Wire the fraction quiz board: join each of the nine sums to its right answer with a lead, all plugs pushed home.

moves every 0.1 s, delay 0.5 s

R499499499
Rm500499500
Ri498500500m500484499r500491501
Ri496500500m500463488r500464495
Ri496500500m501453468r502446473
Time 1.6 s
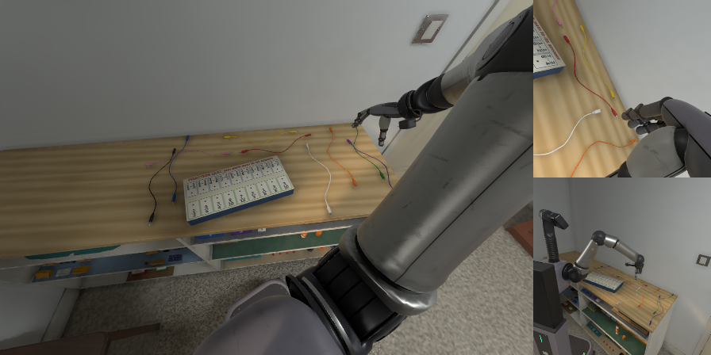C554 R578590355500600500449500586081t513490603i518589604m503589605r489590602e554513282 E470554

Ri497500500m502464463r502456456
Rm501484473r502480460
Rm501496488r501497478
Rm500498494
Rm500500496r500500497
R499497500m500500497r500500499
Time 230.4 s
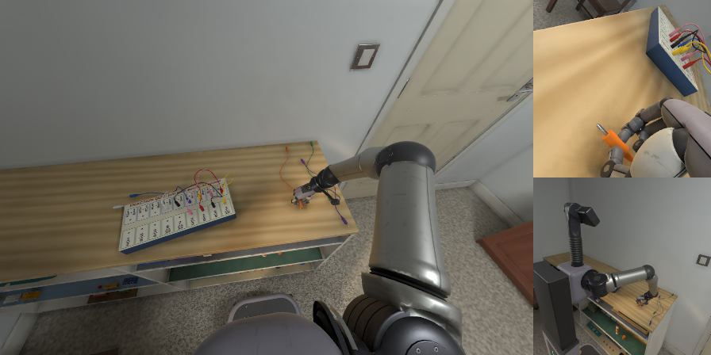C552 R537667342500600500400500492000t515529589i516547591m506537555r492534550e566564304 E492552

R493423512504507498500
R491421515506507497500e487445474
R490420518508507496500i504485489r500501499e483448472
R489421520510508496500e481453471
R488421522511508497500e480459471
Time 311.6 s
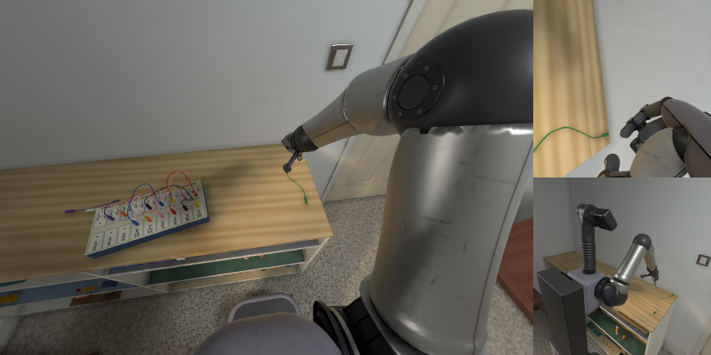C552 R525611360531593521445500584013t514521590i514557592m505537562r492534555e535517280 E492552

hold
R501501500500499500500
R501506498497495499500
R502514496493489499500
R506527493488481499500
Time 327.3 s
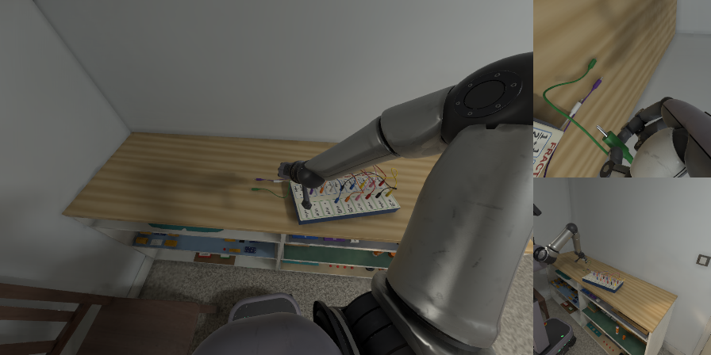C552 R526626347541572556411517543001t515528590i516546591m506538553r492536547e560527287 E492552

R502508502
hold
hold
hold
hold
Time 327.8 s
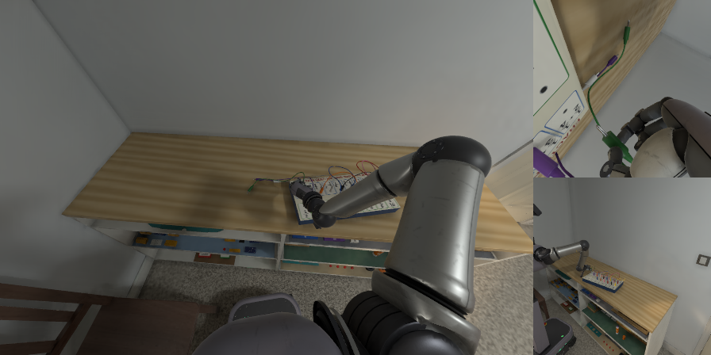C552 R537644351535540584407501538001t515528590i516546591m506538553r492536547e575557297 E492552

hold
hold
hold
hold
hold
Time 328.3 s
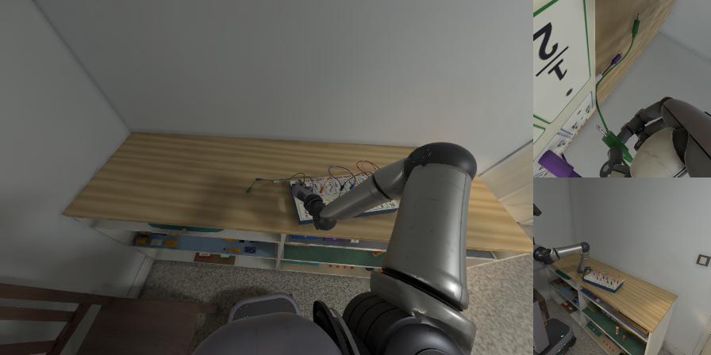C552 R538646352534538586407500537001t515528590i516546591m506538553r492536547e575559299 E492552

hold
R499504498503500499500
R498508497506500498500
R498511496507500497500e496521506
R498511497506500498500
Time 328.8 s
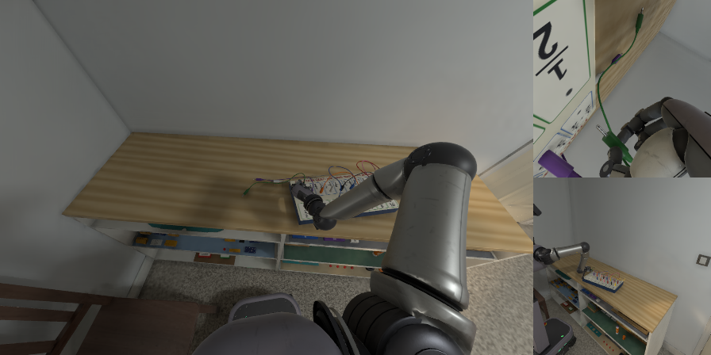C552 R538646352534538586407500537001t515528590i516546591m506538553r492536547e575559299 E492552

R499509498
R499507499502500499500
R499505499
R499504499
R499503498499500500500
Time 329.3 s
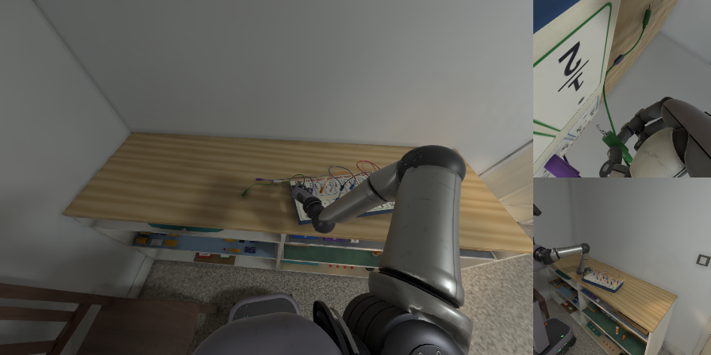C552 R537648351535533588407500537001t516528590i516546591m506538553r492536547e574563300 E492552

R498502497498500501500
R498501496497500501500
hold
hold
hold
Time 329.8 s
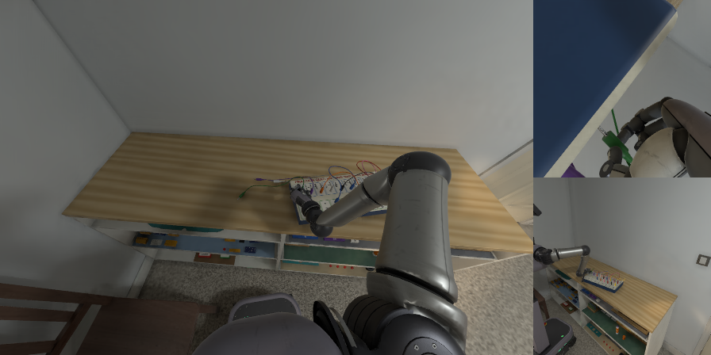C552 R537651351536529589407500537001t516528590i516546591m506538553r492536547e573567301 E492552

hold
hold
hold
R499501498499500500500
R499502497498500501500
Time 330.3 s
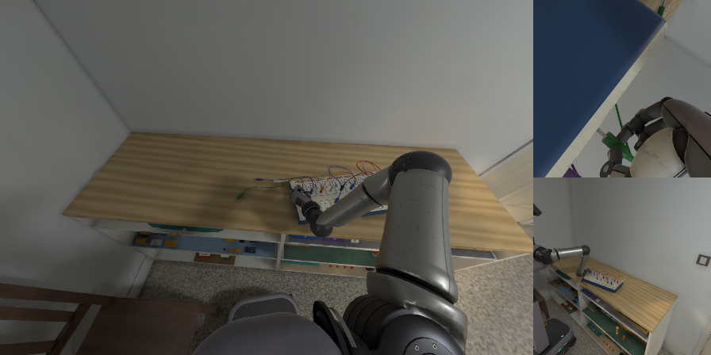C552 R537651350535532588407500537001t515528590i516546591m506538553r492536547e573567301 E492552

R499503496
R499504496498500501500
R499506496497500501500
R500507497
R500507498
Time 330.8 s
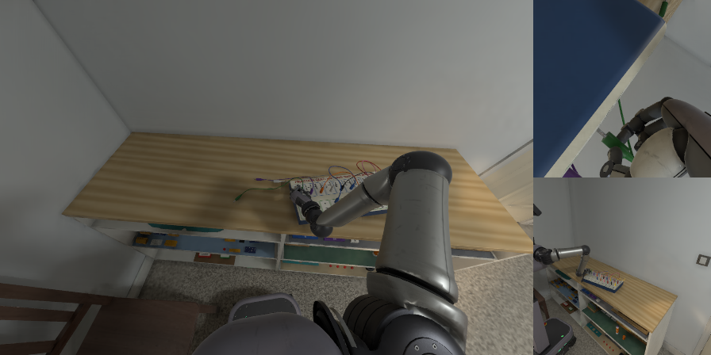C552 R537651350535532588407500537001t515528590i516546591m506538553r492536547e573567301 E492552

R501508498
R501508499
R501508499
hold
R501505498
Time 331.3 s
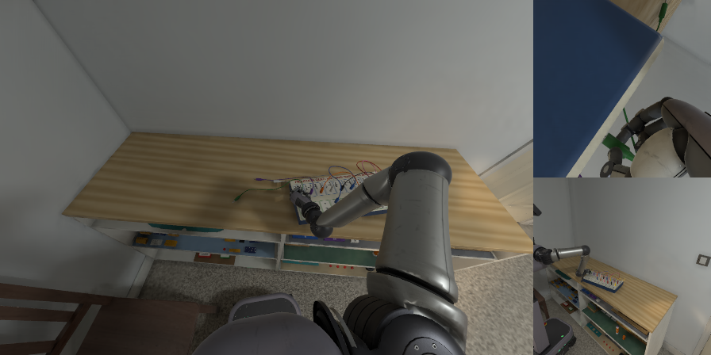C552 R537653349535535587407499537001t515528590i516546591m506538553r492536547e573567301 E492552

hold
hold
hold
R500502499t503511496i503488492
R499499498t501503499i501496498
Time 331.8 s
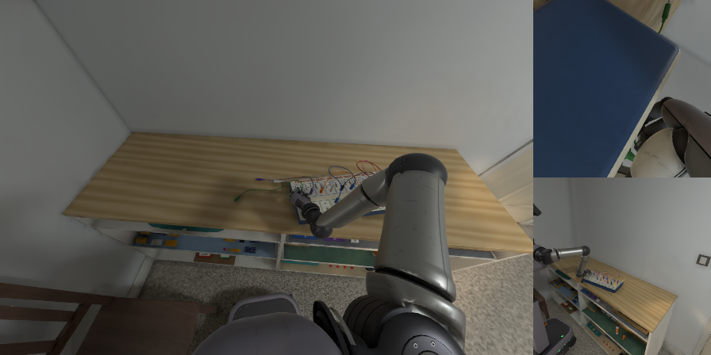C552 R537654350535535587407499537001t514528590i516546591m506538553r492536547e573569302 E492552

R496496492t500499500i500501500
R493494484t500498500i500502500
R491490479t500497500i500503500
R490486478499500500500t500494500i499507500m500500501r500500501e503494497
R491479483497501499500t500494500i499509500m500499504r500499504e506484494
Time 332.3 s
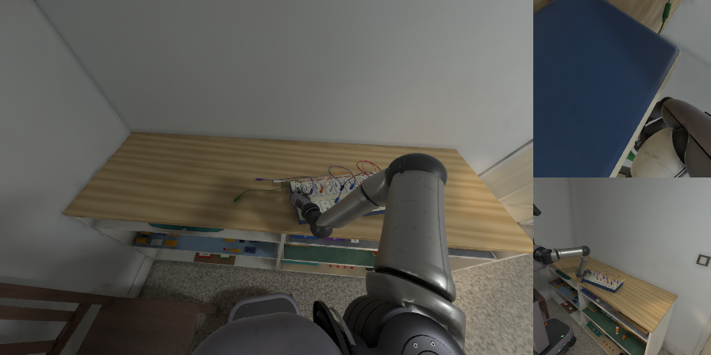C552 R537654350535535587407499537001t514528590i516546591m506538553r492536547e573569302 E492552

R491471489494501498500t500496500m500500505r500498505
R489456493490501497500m500500505r500498505
R483443494487501496500m500500505r500499504
R472436497486501497500r500500503e491429475
R459438501486500499500m500499503e479434476
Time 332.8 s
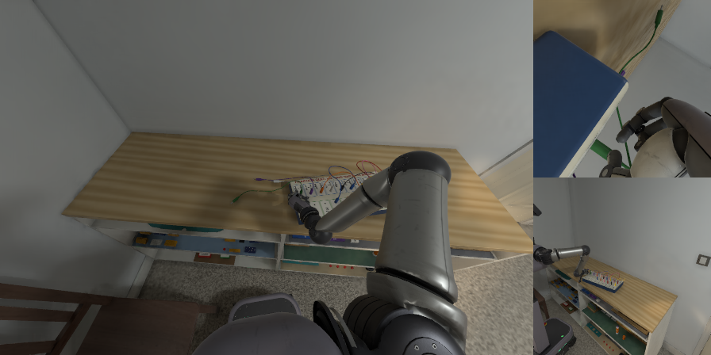C552 R534652343535536587407500537007t514525590i515551592m506538553r492536547e573567301 E492552

R444453507484499502500e464448486
R431471512482499506500r500500501e451464498
R423487516479501510500e444480508
R419500517476504514500e442493513
R422516516472507517500e444508518
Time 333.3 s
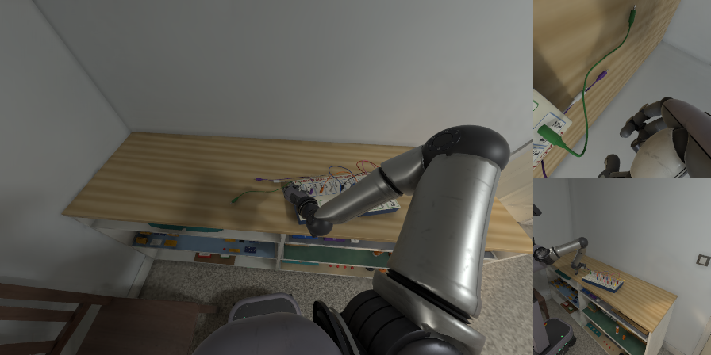C552 R529633340538546580408509538014t514521590i514557592m506537561r492534554e573546294 E492552

R428530515470511520500e447521522
R440543514468514522500e455534525
R452552513468517523500
R466552511470518523500
R477548509474518522500
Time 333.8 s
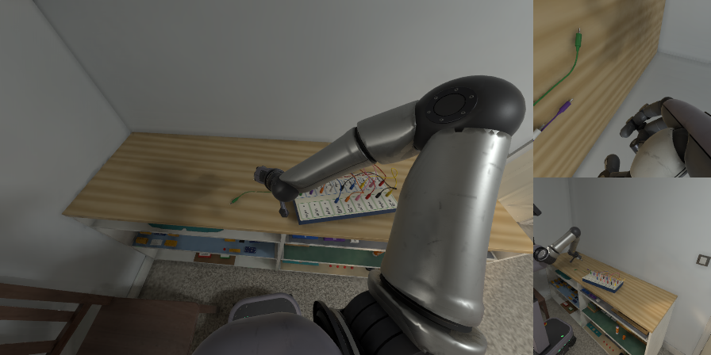C552 R501623345533569564407511536013t514521590i514557592m506536562r492534555e554531293 E492552

R485540506480515518500
R490533504487511512500
R494521502493506507500
hold
hold
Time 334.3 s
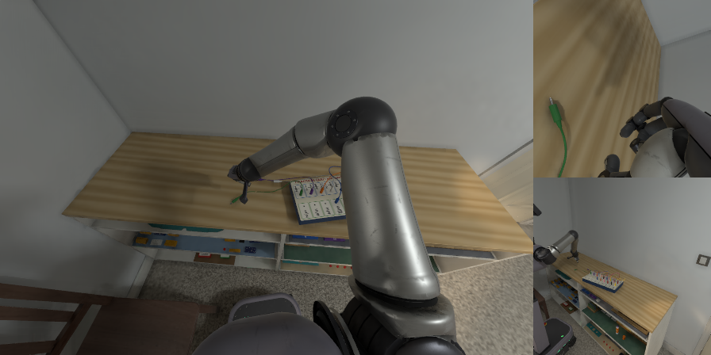C552 R476641349516597520414503551013t514521590i514557592m506536562r492534556e534543302 E492552

R500500500
hold
hold
hold
hold
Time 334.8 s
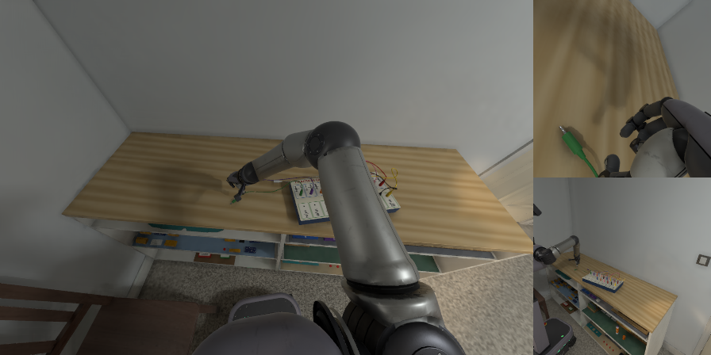C552 R471653350500600500422500563013t514521590i514557592m506536562r492534556e530555306 E492552

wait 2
R497508495500502500500
R494517492500505500500
R492528490500508500500
R492533491501509500500
R493532493501507500500
R496526495
R498516498
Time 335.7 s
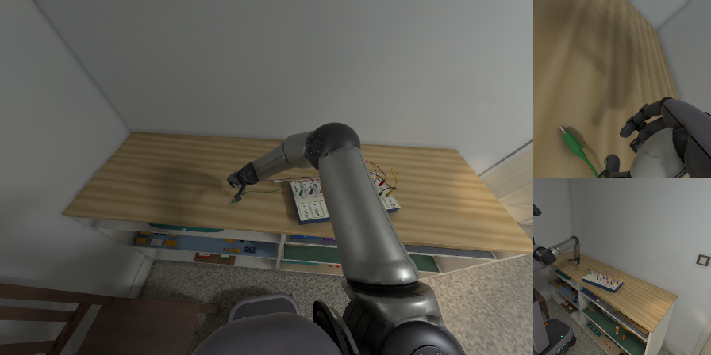C552 R471654351500600500423500563013t514521590i514557592m506536562r492534556e531556307 E492552

hold
hold
hold
hold
R500499498504503495500e499502501
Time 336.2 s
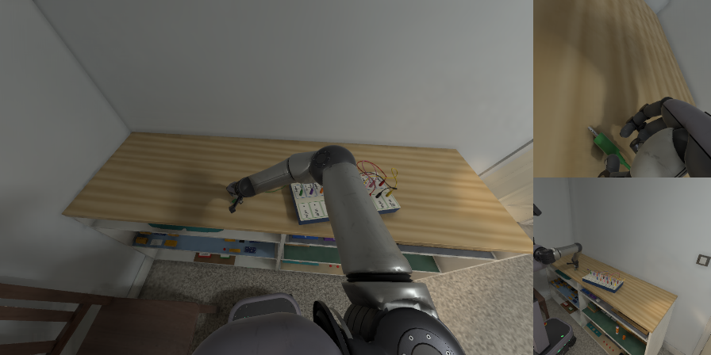C552 R468667347500600500429500571013t514521590i514557592m506536562r492534556e536572310 E492552

R500499497508506490500
R499499497511508487500
R499499498512509487500
R499499498509506490500
hold
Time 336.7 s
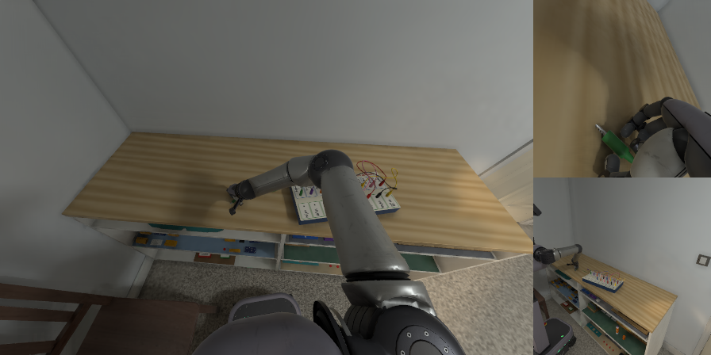C552 R468669347500600500430500571013t514521590i514557592m506536562r492534556e536574310 E492552

hold
Rt500504500i500496500
Ri500495500
Rt500504500i500495500
Rt501503500i501495500
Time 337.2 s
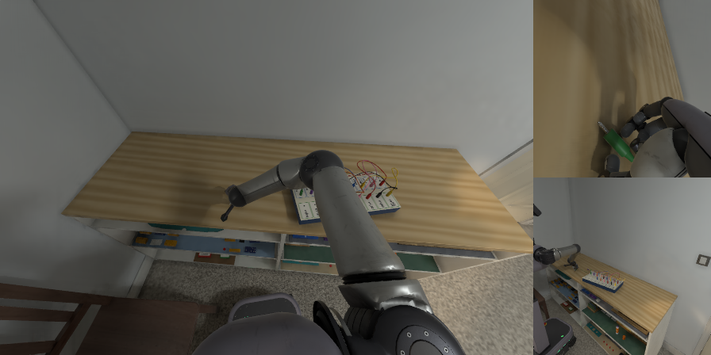C552 R469668347516598513437500578013t514521590i514557592m506536562r492534556e531574309 E492552

Ri501495500
Rt501502500i501495500
Rt500502500i500495500
Rt499503500i500495500
Rt500501499i500497498
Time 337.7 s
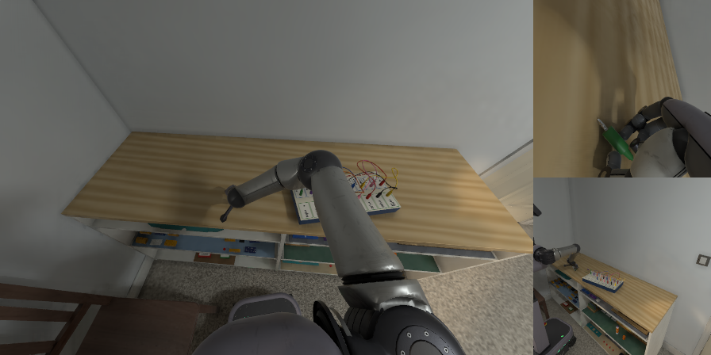C552 R469668347518597514438500578007t514525590i515553592m506536562r492534556e530574309 E492552

Rt501508495i502492494m500500498r500500498
Rt502514491i503487490m500500497
Rt502517490i503485489r500500497
Rt502518490i503484489m500500497
R500498499m500500497r500500498
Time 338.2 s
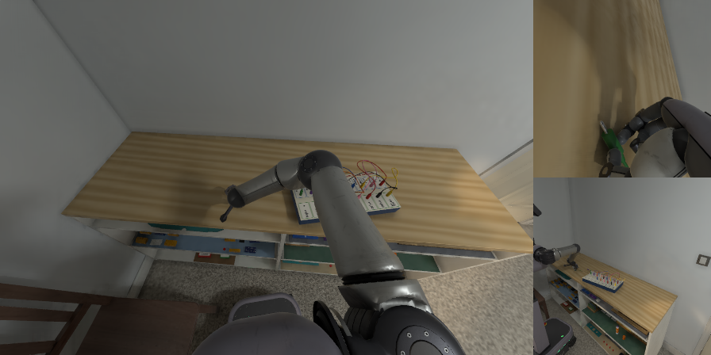C552 R469668347518597514438500578002t514527591i515547593m506536562r492534556e530574309 E492552

R500497499r500500498
R500494499m500500497r500500498
R499491499
R499492499t502519489m500500497r500500498
hold
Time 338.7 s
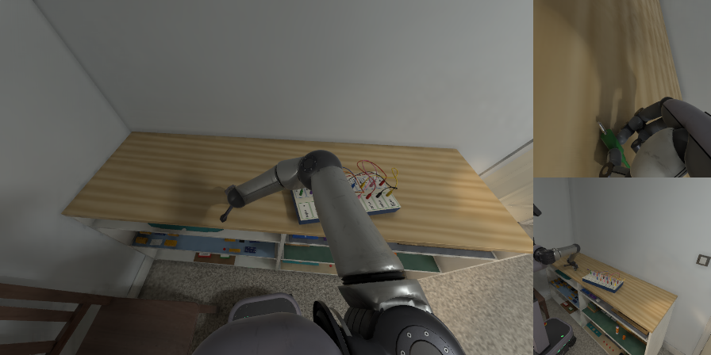C552 R469668347518597514438500578002t515527591i516546591m506536558r492534552e530574309 E492552

hold
Rm500501499r500501498
hold
hold
R500505500t501510495i501491495
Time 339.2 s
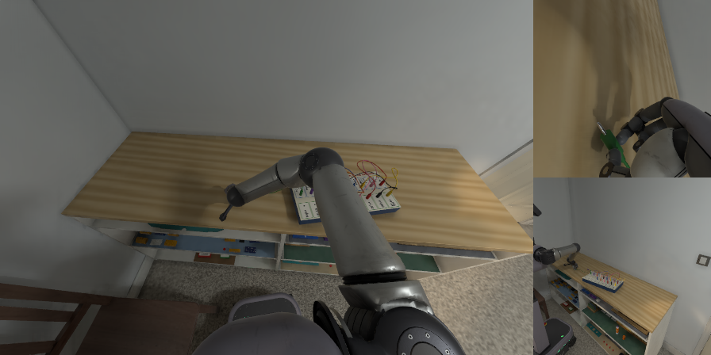C552 R469666347518597514437500578002t515527591i516546592m506537554r492534550e530572309 E492552

R500510500t501500500i500499500m500499500r500499501
R500510499t500498500i500501500
R500506499t500497500i500503500
Rt500496500i500505500
Rt499492500i499511500m500500503r500500502
Rt499495500m500500505r500500504
Rt500505499i500496500m500500509r500500507
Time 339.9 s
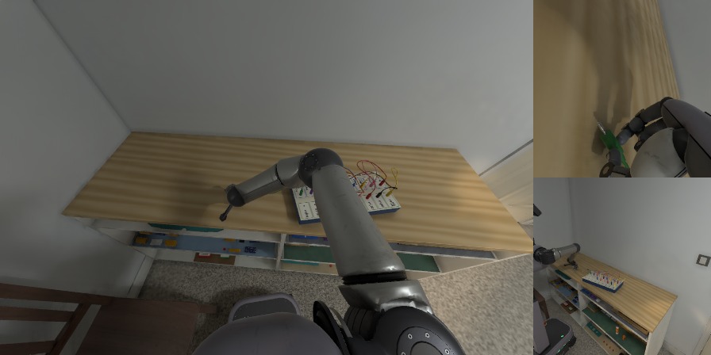C552 R469667347518597514438500578003t515527591i515546592m506537553r492535548e530573309 E492552

Rt500505500i500495500
Rt500505500
Rt500503500i500495500
Ri501495500
Rt501503500i501495500
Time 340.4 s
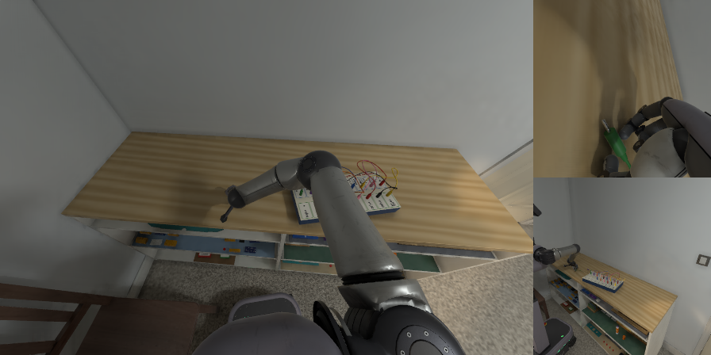C552 R469669347518597514437500578014t514519591i515556592m506536555r492534550e530574309 E492552

Rt500499499i500499499
Rt501506496i501494496m500500499r500500499
Rt501512493i502488492m500500497r500500497
Rt502517491i503485490
Rt502515492m500500497
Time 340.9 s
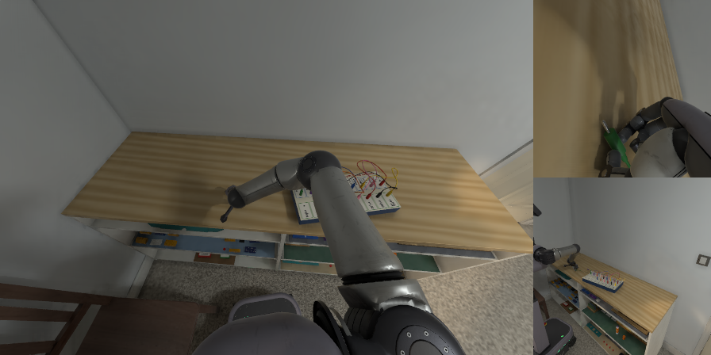C552 R469669347518597514438500578004t514526591i515548592m506536562r492534556e530574309 E492552

Rt502516492i502484490m500500497r500500498
Rr500500498
Ri503484489m500500497r500500498
Rr500500498
R500498499
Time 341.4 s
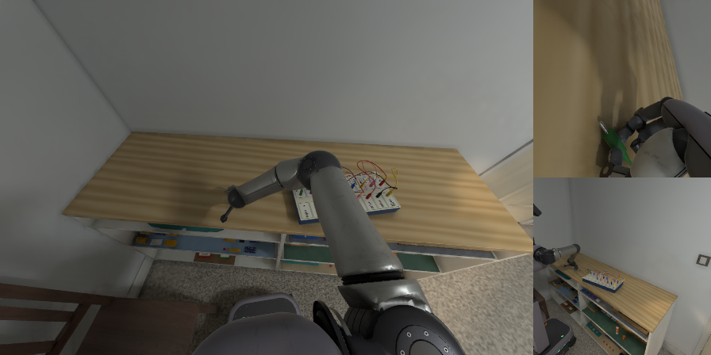C552 R469669347518597514438500578001t514528589i517546591m506536560r492534553e530574309 E492552

R500497500m500500498r500500498
R500494500e504499501
R499491500
Rm500501499r500501499
R500495499
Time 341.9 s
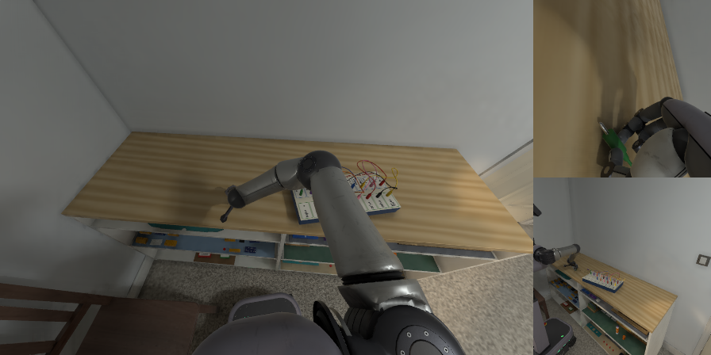C552 R469669347518597514438500578001t514528590i516546592m506536556r492534551e530574309 E492552

R500498499
Rt503516492m500501499r500501499
hold
hold
R504488498501501499500
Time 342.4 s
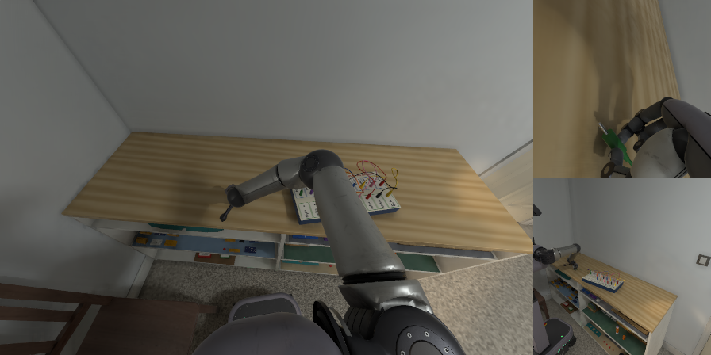C552 R469667347518597514438500578001t514528590i516546592m506537554r492534549e531574309 E492552

R508475497502502497500
R514456497503504494500
R518441496505507490500e508451494
R521428496506509488500e508443489
R521421497507510487500e507442485
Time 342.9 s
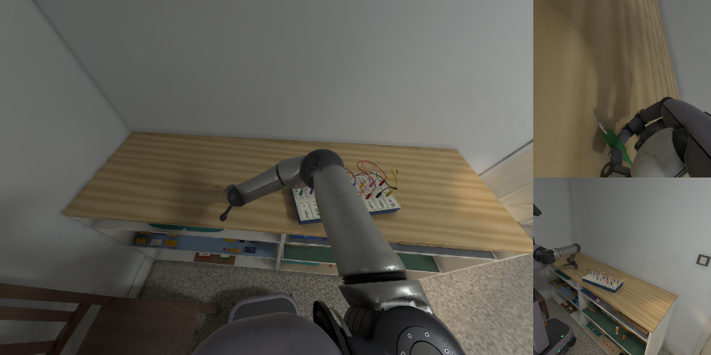C552 R469666347518597514438500578001t514528590i516546592m506538553r492536547e531573309 E492552

R518420499508511488500e505445481
R515424500508511489500e503452480
R511437500506510491500e501464483
R508453501504508493500
R504472500
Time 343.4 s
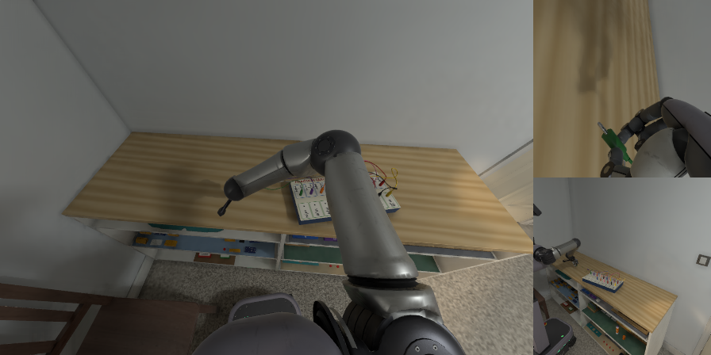C552 R475648346527595517443501582001t514528590i516546592m506538553r492536547e534558308 E492552

hold
hold
hold
hold
B500500499
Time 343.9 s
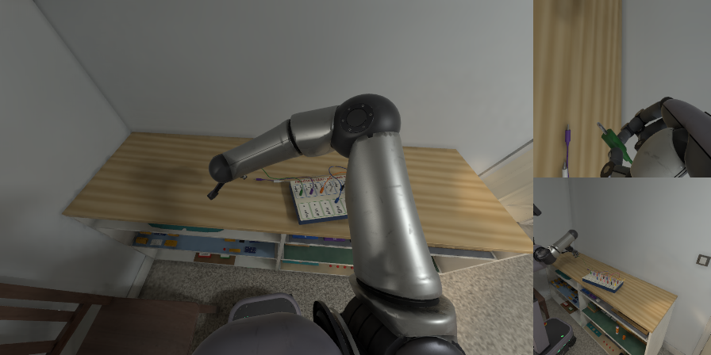C552 R482619347543588521456500590001t514528590i516546592m506538553r492536547e536540301 E492552

B500498490
B500496476
B500495468
B499496473
B499498486
B500498487
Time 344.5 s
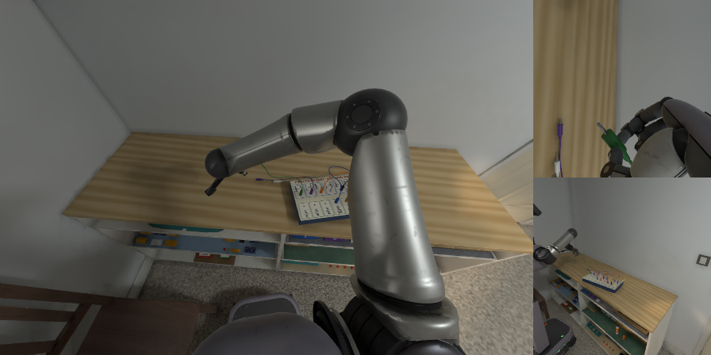C552 R482616347545587521457500590001t514528590i516546592m506538553r492536547e535538300 E492552

B501496476
B500495469
B500496475
B500498488
hold
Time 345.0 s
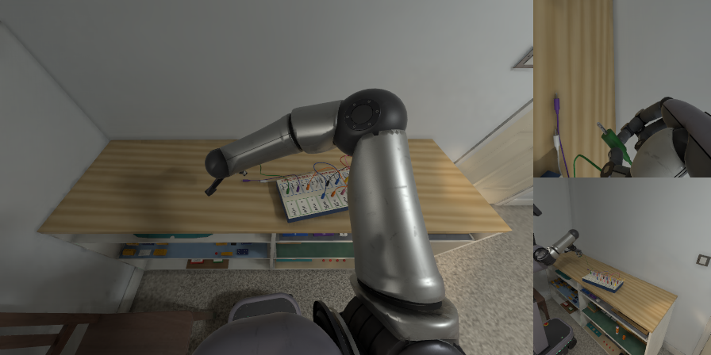C552 R482616347545587521457500590001t514528590i516546592m506538553r492536547e535538300 E492552

hold
hold
hold
hold
R509500496503497496500
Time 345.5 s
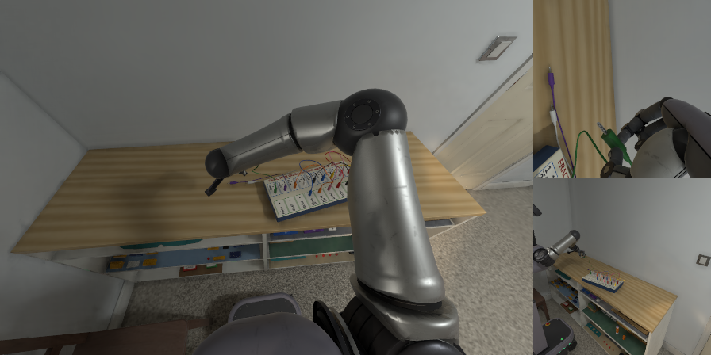C552 R482616347545587521457500590001t514528590i516546592m506538553r492536547e535538300 E492552

R520501492506492491500
R539503486511487484500i504484487r499501499
R556505482514482479500
R569507479515481478500e529484488
R576510478514482480500e535489489
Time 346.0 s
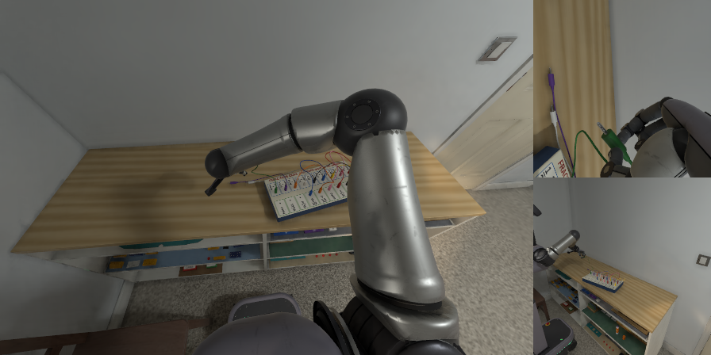C552 R482616347545587521457500590001t514528590i516546592m506538553r492536547e535538300 E492552

R578517480511486484500e537498494
R576525486509489486500e534508500
R566539498509490487500e522526514
R553552510509490488500e509542525
R538555519510489489500e500551529
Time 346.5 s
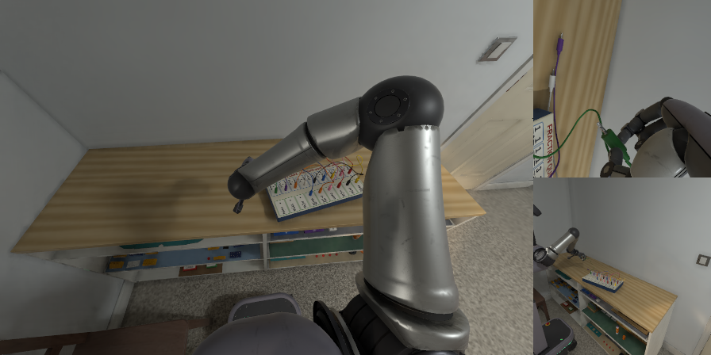C552 R500617343556570543441498580001t514528590i516546592m506538553r491537546e542532296 E492552

R527549522511489491500
R518538519509491494500
R512527514
R506515508503497499500
hold
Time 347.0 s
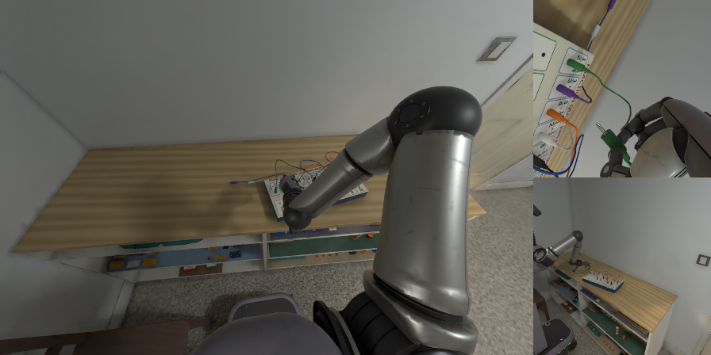C552 R530629340559550563427501568001t514528590i516546591m506538553r491537546e554538299 E492552

hold
Rt503515493
hold
hold
hold
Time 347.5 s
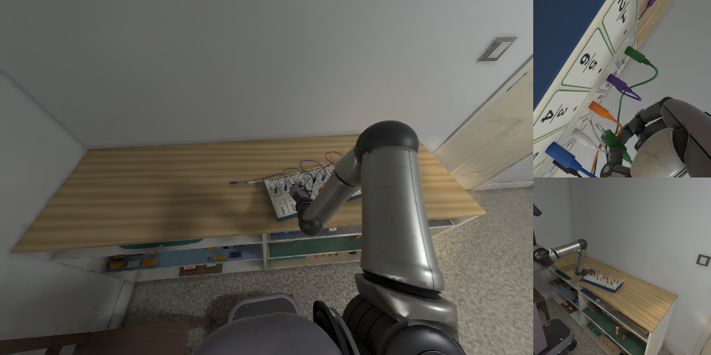C552 R538645348555538574420500560001t515528590i516546591m506538553r491537546e553554306 E492552

hold
hold
R498499500
hold
hold
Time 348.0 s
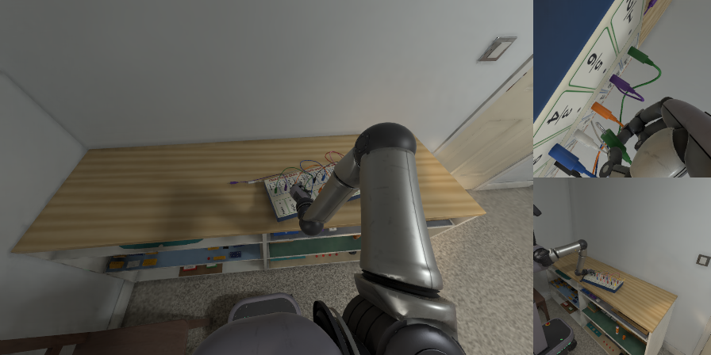C552 R539645348555537575420500559001t515528590i516546591m506538553r491537546e553555306 E492552

R499499499
hold
hold
R499503498504500497500
R499508496508500494500
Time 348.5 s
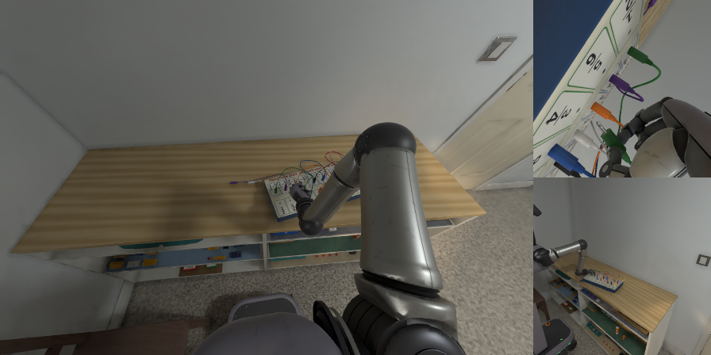C552 R538645348555537575420500559002t516528590i516546591m506538553r491537546e552555306 E492552

R498511495509500493500
R498510496508500494500
R498509497505500496500
R498507499
R499505499
R499503499
R498502498
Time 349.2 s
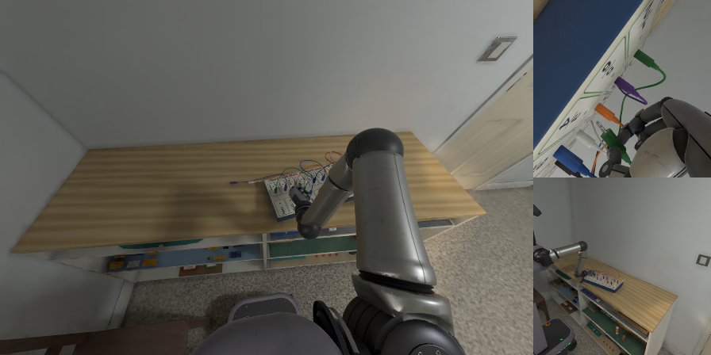C552 R538647348557530577420500559002t516528590i516546591m506538553r491537546e550560308 E492552

R497502497
R497502497499500501500
hold
hold
hold
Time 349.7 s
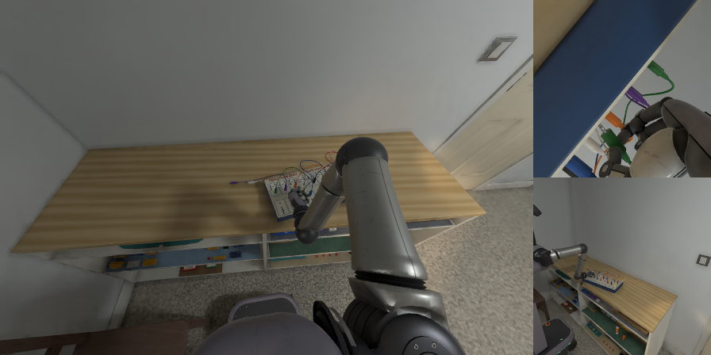C552 R538650347558524578420500559002t516528590i516546591m506538553r491537546e548565309 E492552

hold
hold
hold
R498501497498500501500
R497501496496500502500
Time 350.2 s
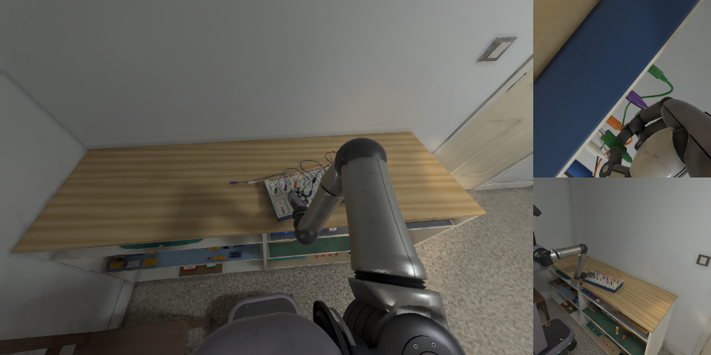C552 R537651347557525578420499559001t515528590i516546591m506538553r491537546e548566309 E492552

R497502496495500503500
R498503497496500503500
R499505497495500503500
R499506497495500504500
R500507498
R500508498497500502500
